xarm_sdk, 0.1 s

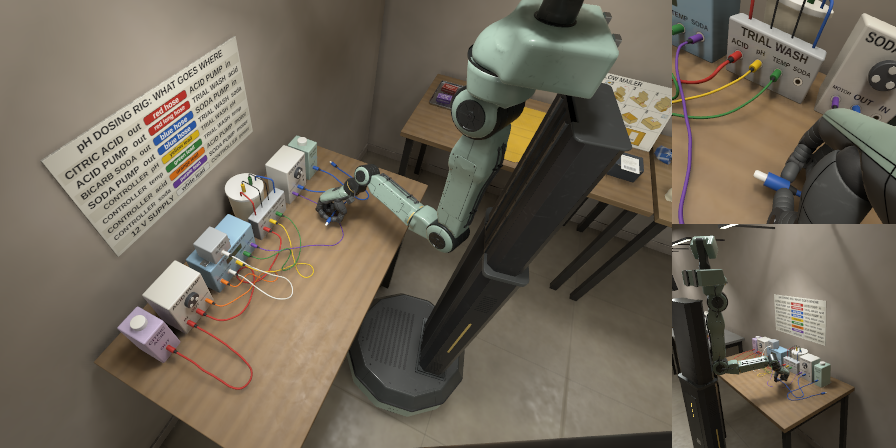R 451 -112 887, -5 26 -96, 97 -20 -11, 1, tips 22 41 128, 24 69 131, 8 54 76, -14 51 68. Base. Camera 207 738 1976, 16 -60 -78, -96 -29 3
arm.set_servo_cartesian([450.6, -111.9, 887.4, -173.8, -14.1, 76.7])
arm.set_gripper_position(9)
arm.move_thumb(22.3, 41.4, 128.1)
arm.move_index(24.4, 69.1, 130.6)
arm.move_middle(7.9, 54.2, 75.8)
arm.move_ring(-14.2, 51.2, 67.6)
base.move(0.0, 0.0, 0.0)

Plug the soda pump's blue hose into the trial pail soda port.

arm.set_servo_cartesian([445.3, -67.5, 918.6, -167.9, -14.2, 77.3])
arm.set_gripper_position(2)
arm.move_thumb(23.3, 49.4, 124.0)
arm.move_index(25.9, 61.0, 126.3)
arm.move_middle(7.9, 53.5, 76.4)
arm.move_ring(-14.3, 51.3, 67.6)
